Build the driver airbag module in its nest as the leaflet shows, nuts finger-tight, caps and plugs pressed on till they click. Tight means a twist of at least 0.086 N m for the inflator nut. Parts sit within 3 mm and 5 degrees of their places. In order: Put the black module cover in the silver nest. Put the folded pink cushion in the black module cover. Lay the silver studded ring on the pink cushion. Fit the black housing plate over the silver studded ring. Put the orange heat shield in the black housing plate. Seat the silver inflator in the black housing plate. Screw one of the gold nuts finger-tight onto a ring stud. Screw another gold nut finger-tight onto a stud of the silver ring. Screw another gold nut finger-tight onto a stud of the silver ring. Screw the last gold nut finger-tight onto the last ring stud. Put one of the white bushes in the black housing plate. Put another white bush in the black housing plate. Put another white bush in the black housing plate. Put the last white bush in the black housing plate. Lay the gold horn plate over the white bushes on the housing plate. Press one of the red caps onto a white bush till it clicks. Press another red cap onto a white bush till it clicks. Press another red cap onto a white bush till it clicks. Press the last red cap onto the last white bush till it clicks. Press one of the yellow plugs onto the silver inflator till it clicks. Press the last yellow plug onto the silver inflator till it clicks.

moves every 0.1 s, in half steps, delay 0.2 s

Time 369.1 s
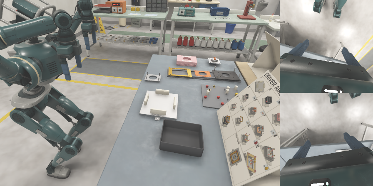C534 R428588421501600500508500600110e362551390 L429587503500600500508500600110e405546573

hold
R500496500 L500496500
R500486500e500486500 L500484500e500486500
R500470500e500470500 L500470500e500468500
R500456500e500458500 L500458500e500458500
R500448500e500454503 L500448500e500456497
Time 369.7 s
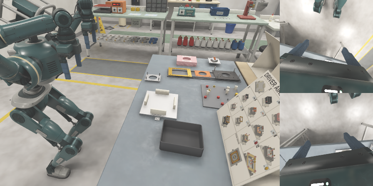C534 R428585421501600500507500600110e362550390 L429585503500600500508500600110e405545573

R500448500e500454503 L500448500e500456497
R500454500e499454502 L500454500e498456499
R500460500e500458500 L500460500e500458500
R500460500e500460500 L500460500e500458500
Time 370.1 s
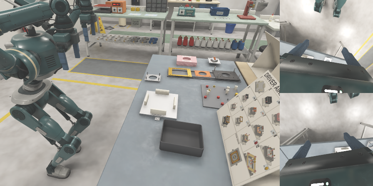C534 R428575421501600500507500600110e363541391 L429575503500600500508500600110e405536572

R500460500e501460498 L500460500e500458500
R500460500e500458500 L500460500e500458500
R500460500e500458500 L500460500e500458500
R500456500e500458500 L500458500e500458500
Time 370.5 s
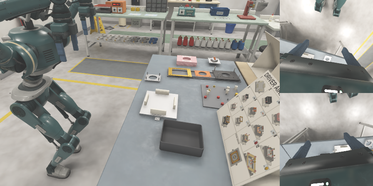C534 R428566421501600500507500600110e362532390 L429566503500600500508500600110e405527573

R500460500e500460500 L500460500e502458501
R500470500e500462497 L500468500e503460502
R500484500e501474496 L500482500e502472504
R500494500
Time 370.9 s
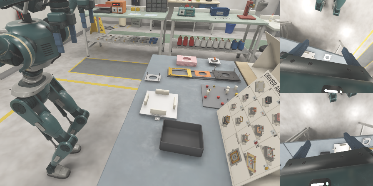C534 R428558421501600500507500600110e362523390 L429557503500600500508500600110e405518573

hold
hold
hold
hold
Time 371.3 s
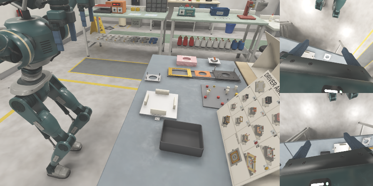C534 R428557421501600500508500600110e362520390 L429556503500600500508500600110e405515573

B502500497
B507501489
B514502478
B522503466
B529504455
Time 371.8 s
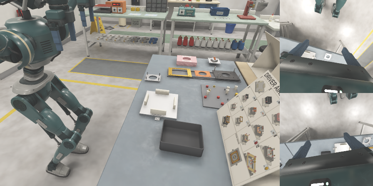C534 R428556420501600500509500600110e362520390 L430556502500600500509500600110e407515572

B535504445
B540504437
B544504431
B548504425
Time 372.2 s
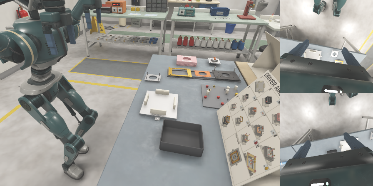C534 R429556409501600500523500597110e359520388 L442556489500600500523500597110e426515564

B550504422
B552504418
B552505418
B552505419
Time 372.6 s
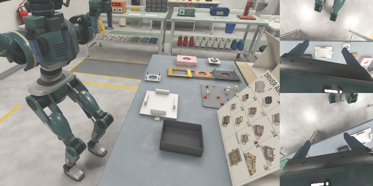C534 R427557391501600500544500590110e354520386 L457556467500600500544500590110e457515544

B550504423
B547504427
B543504431
B538504439
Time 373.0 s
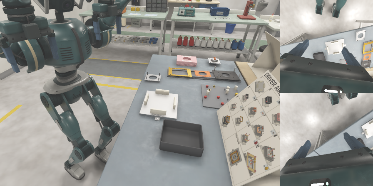C534 R420557373501600500563500577110e349520385 L467556440500600500563500577110e485515515

B533503448
B527503457
B520503468
B513502480
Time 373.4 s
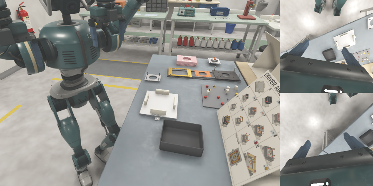C534 R412557362501600500576500566110e344520385 L470556419500600500576500565110e501515488

B506501491
hold
hold
hold
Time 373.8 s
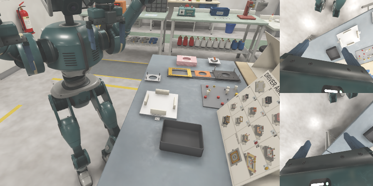C534 R410557358501600500579500562110e342520386 L471556413500600501579500561110e506515477

hold
hold
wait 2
R507516507 L510512492500488500460
R517536514500498500500 L523530484500470500460
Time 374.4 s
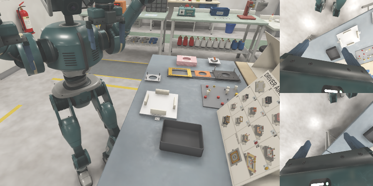C534 R410557358501600500579500562110e342520386 L470556413500600500579500562110e506515478

R529568525 L543556474500446500460
R535592534500496500500 L560574464500428500460e512514494
R529606539500494500500 L568586455500416500460e511516488
R512604538501494498500 L570590452500410500460e511518481
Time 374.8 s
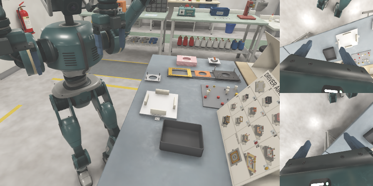C534 R413564361500600499578500562110e343521385 L475562410500600500564500577087e508516477

R487588530501494498500 L571590454500408500460e510522475
R460572519501492498500 L571592454500408500464e509524470
R426550504500490500500 L572592453500410500500e505528465
R400532496502488501500 L572590453498410499500e513540460
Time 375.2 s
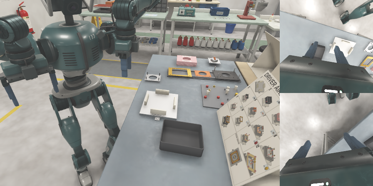C534 R416585368500600499576500565110e342525381 L490581401500600501507499600051e510520473

R386518496502490501500 L568586455498412499500e522556462
R385508500500490500500 L564582457498418499500e526564462
R416504502 L549562468500438500500e519552472
R454502502500496503500 L527534482500464500500e511532484
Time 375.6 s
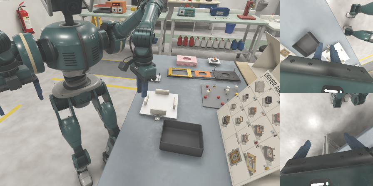C534 R397593368501600500571500571110e323542382 L505599392500600501445499584024e513529465

R479500502 L514516490498482499500e506516495
R483498503 L512512494498488499500e505514496
R484498501 L510512492500488500500e505514496
R486500500500498500500 L510512492500486500500e505514493
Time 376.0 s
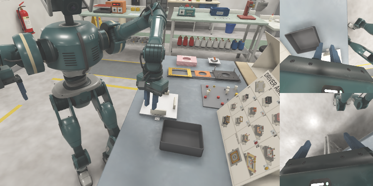C534 R385594369501600500568500573110e315562383 L512608387500600500422500562024e516537460

R492500501499496502500 L512514494500486500500
R499498504499490504500e492450519 L512514494500486500500
R495498504e481392552 L510514492500488500500
R477500501501504498500e470388584 L511514495500488500500
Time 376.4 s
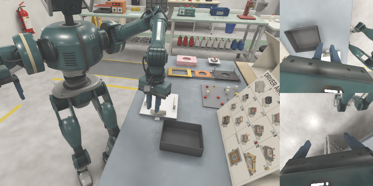C534 R383594369500600500567500574110e314568382 L514611386500600500416500555024e517540459

R471502499501508496500e474434572 L511514495500486500500
R477502501e484468547 L510514492500486500500
R486502502e492486526 L511514491498486499500
R482500502 L519528487500476500500e508532489
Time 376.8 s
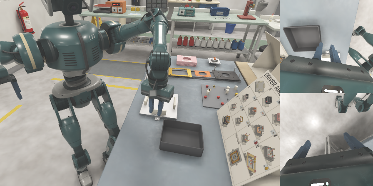C534 R379594370500600500567500574110e310549395 L516614385500600500411500546024e517542458

R474498502 L531548480500462500500
R479500502500498500500 L530556482500464500500
L514544490500480500500
L504524498
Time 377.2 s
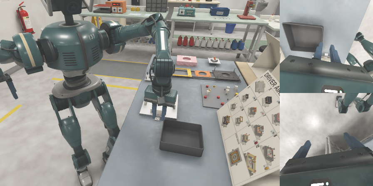C534 R375594370500600500567500574110e307547401 L521620382500600500404500530024e517548455

hold
hold
hold
hold
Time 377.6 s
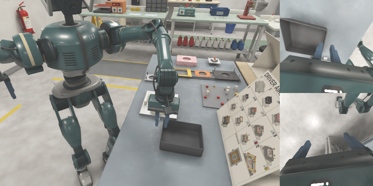C534 R374594370500600500566500575110e307546403 L523626381500600500402500521024e517552453

L503514502
L507532505e511522505
L509550509e517536507
L510556510
L505550506
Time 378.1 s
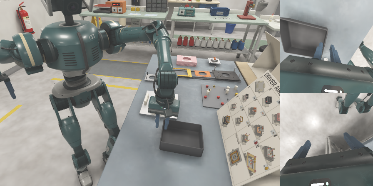C534 R374594370500600500566500575110e307547403 L523631381500600500402500521024e518553453

L503542502
L500532500
L500524500
L501512498
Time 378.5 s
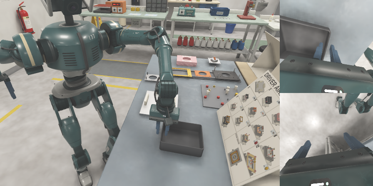C534 R374594370500600500566500575110e307547403 L524641383500600500402500521024e520560453

hold
L500500500
hold
hold
L500500500500500500476
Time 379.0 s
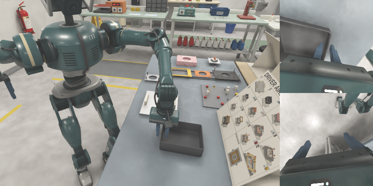C534 R374594370500600500566500575110e307547403 L525643382500600500402500521024e520562453

hold
hold
hold
hold
hold
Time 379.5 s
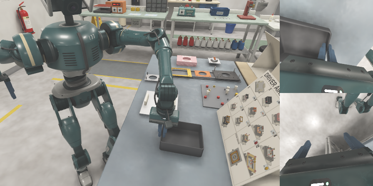C534 R374594370500600500566500575110e307547403 L525643382500600500402500521004e520562453

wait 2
L500482500
L500462503
L502438511498488499500
L503428524498474499500
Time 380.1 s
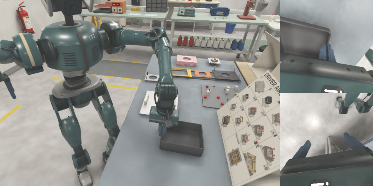C534 R374594370500600500566500575110e307547403 L524641383500600500402499521003e520561453

L505442545501452498500
L506464565502432501500e530460562
L508480576500418500500e534468573
L510484580500412500500e537480580
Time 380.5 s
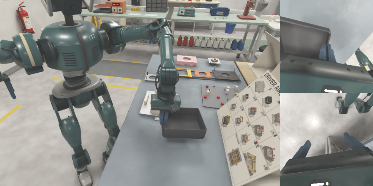C534 R374594370500600500566500575110e307547403 L525629389500600500400500496003e523552460

L509486585500410500500e535488583
L508488583502412501500e532496583
L509488582502414501500e526500582
L509488577502416501500e523506579
